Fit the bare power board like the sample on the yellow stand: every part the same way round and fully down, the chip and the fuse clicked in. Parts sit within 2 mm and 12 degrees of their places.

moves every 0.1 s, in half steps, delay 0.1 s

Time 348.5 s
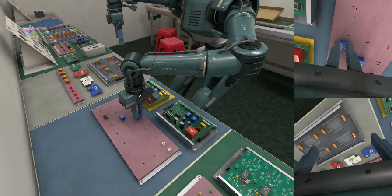C539 R462564447500600501530501404110e475523520 L486607358500600502420501440014e561544346

hold
hold
hold
hold
hold
hold
hold
hold
hold
hold
hold
hold
hold
hold
hold
hold
hold
hold
hold
hold
hold
hold
hold
hold
hold
hold
hold
hold
hold
hold
hold
hold
hold
L501474502
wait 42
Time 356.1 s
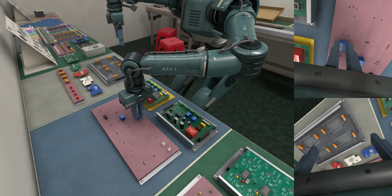C539 R462564447500600501530501404110e475523520 L486607358500600501420501440014e561544346

hold
hold
L499502498
hold
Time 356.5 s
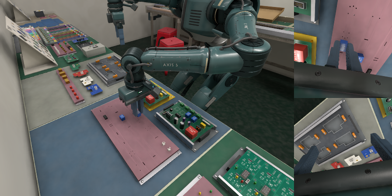C539 R463564448500600501530501404110e475523520 L486604358500600501420501440014e561543346

hold
hold
hold
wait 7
L511486502500510500500
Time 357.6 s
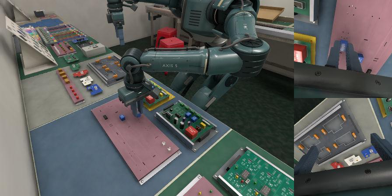C539 R462564448500600501530501404110e475523520 L486604358500600501420501440014e561543346

L524474502500524500500
L545468503500546500500
L564470505500566500500
L579472505500578500500
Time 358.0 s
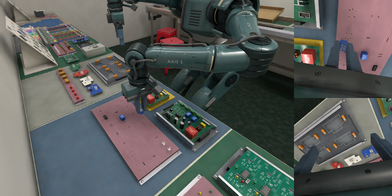C539 R462564448500600501530501404110e475523520 L493599359500600501408500462014e569541343

L585476506499586498500
L588486507499590498500
L585494506500590500500
L585498506502590499500
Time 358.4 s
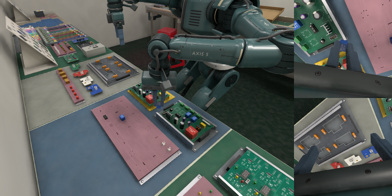C539 R462564448500600501530501404110e475523520 L511595360501600501403500524014e586538342

L582502506500586497500
L571510504499572498500
L554516505500556500500
L531522502500534500500
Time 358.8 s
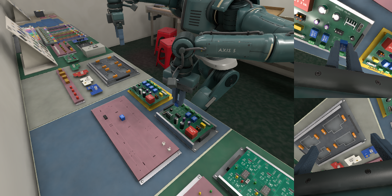C539 R462564448500600501530501404110e475523520 L527596361501600500431501573014e600535343

L514526499500516500500
L504528499
L500524500
L500514500500500500500
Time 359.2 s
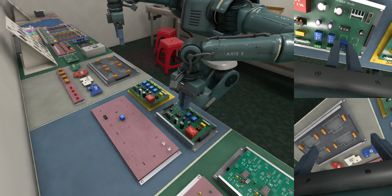C539 R462564448500600501530501404110e475523520 L530601362502600501440500580014e602535343

L500506500
hold
hold
L498504501502500493500
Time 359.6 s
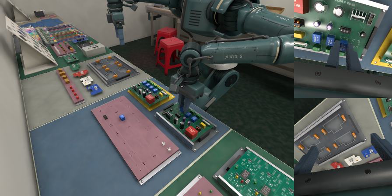C539 R462564448500600501530501404110e475523520 L530603362501600501441500580014e601535343

L498508501504500489500
L498510501
L500510500500500497500
L500510500
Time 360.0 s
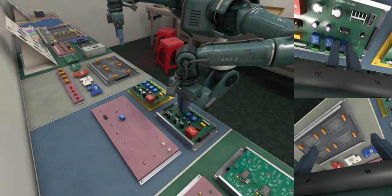C539 R462564448500600501530501404110e475522520 L530604362506600503441502580014e598536343

L499512498
hold
L502512499
hold
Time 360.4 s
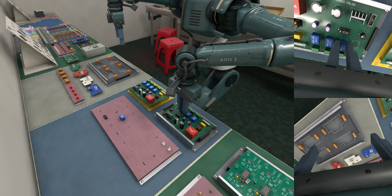C539 R463564448500600501530501404110e475523520 L530604362507600502441502580014e598536343

hold
L502504499
L502498499
L502496499497500500500
L500498500494500499500
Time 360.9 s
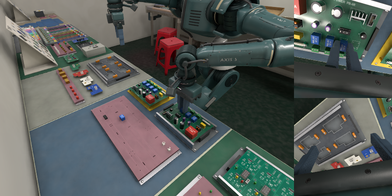C539 R462564448500600501530501404110e475523520 L530604362507600502441502580014e598536343

L497504500
L500508500
L500508500
L500512500
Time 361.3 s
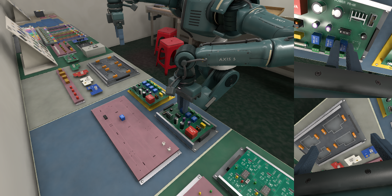C539 R462564448500600501530501404110e475522520 L530604362507600500441504580014e598537343

hold
hold
L500504500
L500498500
hold
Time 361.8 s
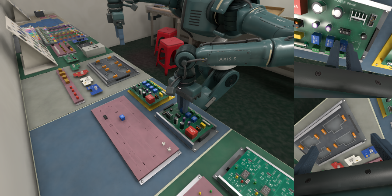C539 R462564448500600501530501404110e475523520 L530604362507600500441504580014e598537343

hold
L502502499
L502508499
L500510500
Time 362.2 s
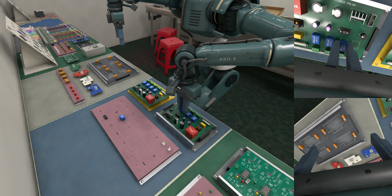C539 R462564448500600501530501404110e475522520 L530604362507600500441504580014e598537343

L500512500
hold
hold
L500504500
L500498500
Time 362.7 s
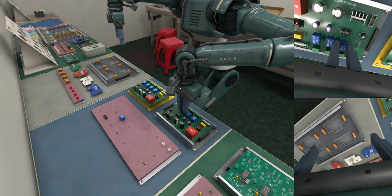C539 R463564448500600501530501404110e475523520 L530604362507600500441504580014e598537343

L500496500501500502500
L500498500502500503500
L500504500
L500510500
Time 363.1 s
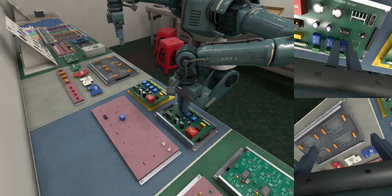C539 R462564448500600501530501404110e475523520 L530604362506600501441502580014e599536343

L500510500
L500508500
hold
hold
L500504500500500500510
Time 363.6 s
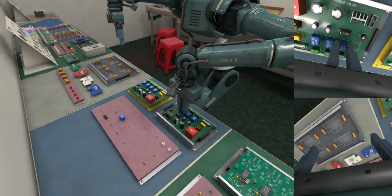C539 R463564448500600501530501404110e475522520 L530605362506600501441502580014e599536343

L500504500500500500503
L500500500
L500488500
L498478501500498500500
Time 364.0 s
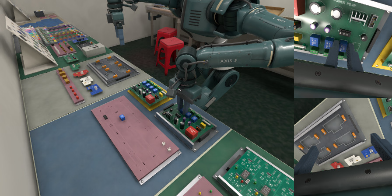C539 R462564448500600501530501404110e475523520 L530605362506600501441503580017e599536343

L487474500500490500500
L472476499500478500500
L445482497500460503500
L422488496500442503500e432508493
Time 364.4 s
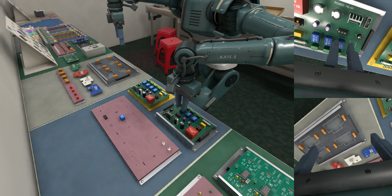C539 R462564448500600501530501404110e475523520 L526600361505600501432502573017e594538342

L406494495498428501500e415506497
L395496494498422501500e407510503
L395498494498420501500
L395500494497418502500
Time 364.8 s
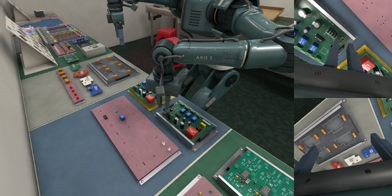C539 R462564448500600501530501404110e475523520 L505599360503600503404502529017e575540342

L394502495497418502500
L395506494498420501500
L400512493498424501500
L412518493497432502500
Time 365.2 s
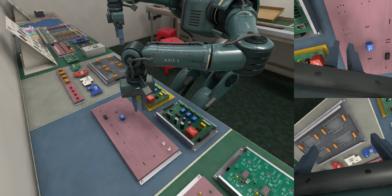C539 R462564448500600501530501404110e475523520 L483600358502600502405502470017e554543348

L436522495497450502500
L460522497498470501500
L482516499498486501500
L494506499
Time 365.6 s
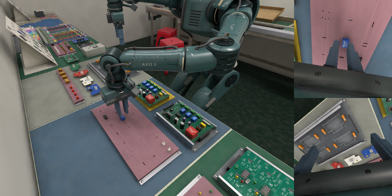C539 R462564448500600501530501404110e475523520 L471604358501600501419501441017e545545353

hold
hold
hold
L500500500500500500505
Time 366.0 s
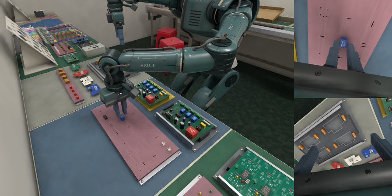C539 R462564448500600501530501404110e475523520 L471605357500600500420500441017e546545353

hold
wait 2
L500502500
L500508500e500498500
L500514500e500498500
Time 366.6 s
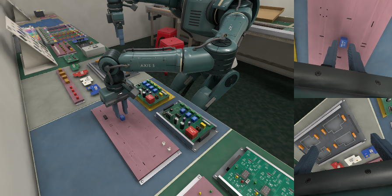C539 R462564448500600501530501404110e475523520 L471605357500600500420500441022e545545353

L500514500
L498512501
L500508500
L500506500
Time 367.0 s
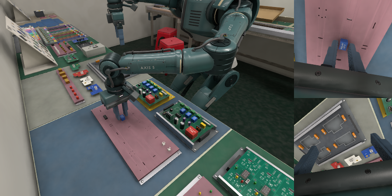C539 R462564448500600501530501404110e475523520 L471608357500600500420500441022e545545353

hold
hold
hold
L500500500500500500487
hold
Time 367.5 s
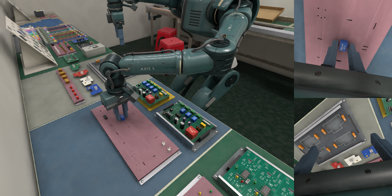C539 R462564448500600501530501404110e475523520 L471608357500600500420500441021e545545353

hold
hold
L500494500
L500482500
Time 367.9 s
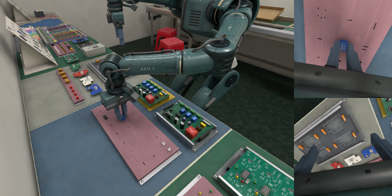C539 R462564448500600501530501404110e475523520 L471608357500600500420500441015e545545353

L508470501500506500490
L521468504500516500500
L542470506500534500500
L568474511500554500500
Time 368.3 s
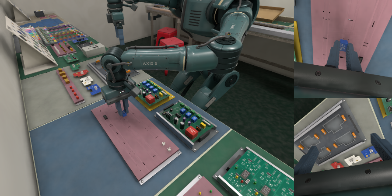C539 R462564448500600501530501404110e475523520 L475602358500600500413500452014e550543350

L589478515500572500500
L603486517502584499500
L609494518500588497500
L610500517500590497500e596484478
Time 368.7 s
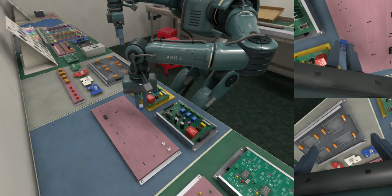C539 R462564448500600501530501404110e475523520 L496598362500600500400500507014e569541344

L610500517502590499500e596482485
L610502517502590499500e598482491
L598504517502580499500
L581504514500566497500
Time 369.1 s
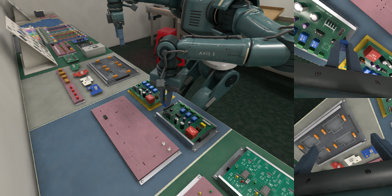C539 R462564448500600501530501404110e475523520 L518598366501600501424500565014e589537342

L554510509500544497500
L528516504500524500500
L511522502500510500500
L503524500
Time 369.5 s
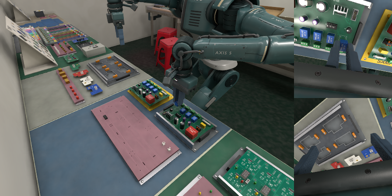C539 R462564448500600501530501404110e475523520 L526601367501600501441500580014e596537342

L500518500
hold
hold
L497500500
hold
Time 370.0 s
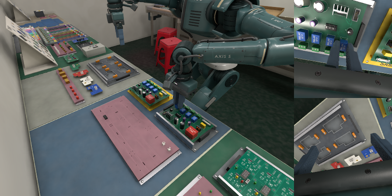C539 R462564448500600501530501404110e475523520 L526603367501600501441500580014e595537342

hold
L502502499
L502504499
L502508499
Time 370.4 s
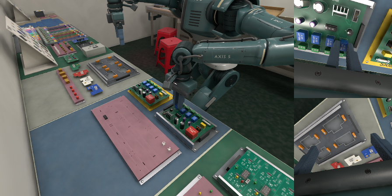C539 R462564448500600501530501404110e475523520 L526604367501600501441500580014e595537342

L500508500
L500508500
hold
L500502500
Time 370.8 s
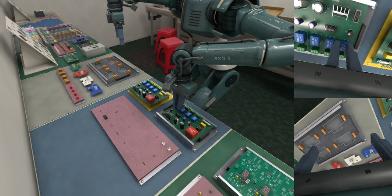C539 R462564448500600501530501404110e475523520 L526605367501600501440500580014e595537342

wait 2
L500502500500500500510
L500502500500500500503
L500494500
L502480499
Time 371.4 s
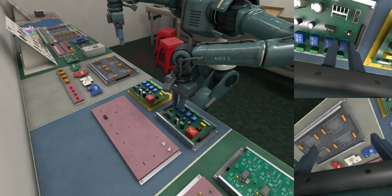C539 R462564448500600501530501404110e475523520 L526605367501600501440500580017e595537342

L506466498500498500500
L516458495500494500500
L534456489500488500500
L556456481500480500500
